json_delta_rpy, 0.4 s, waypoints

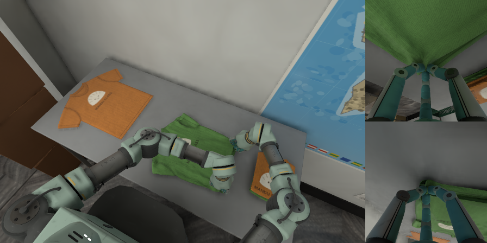R 659 -218 26, 16 22 -96, -90 43 -5, 2, tips 0 -6 147, 6 7 148, -10 6 145. L 430 -218 27, 1 -17 -99, 99 -10 3, 3, tips 0 9 147, 9 -5 146, -7 -6 147. Base. Camera 160 -128 888, 49 21 -85, 43 -90 3

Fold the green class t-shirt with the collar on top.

{"right": {"position": {"x": 0.7, "y": -0.4, "z": 2.6}, "rotation": {"roll": 0.0, "pitch": -0.1, "yaw": 0.0}, "grip": 0.10, "thumb": {"thumb_x": 0.0, "thumb_y": -17.7, "thumb_z": -1.6}, "index": {"index_x": 12.5, "index_y": 3.4, "index_z": -3.1}, "middle": {"middle_x": -10.5, "middle_y": 5.9, "middle_z": -0.6}}, "left": {"position": {"x": -0.3, "y": -1.1, "z": 2.9}, "rotation": {"roll": -0.1, "pitch": 0.0, "yaw": 0.0}, "grip": 0.10, "thumb": {"thumb_x": 0.0, "thumb_y": 12.7, "thumb_z": -1.5}, "index": {"index_x": 11.0, "index_y": -6.4, "index_z": -1.5}, "middle": {"middle_x": -12.0, "middle_y": -5.4, "middle_z": -2.6}}}
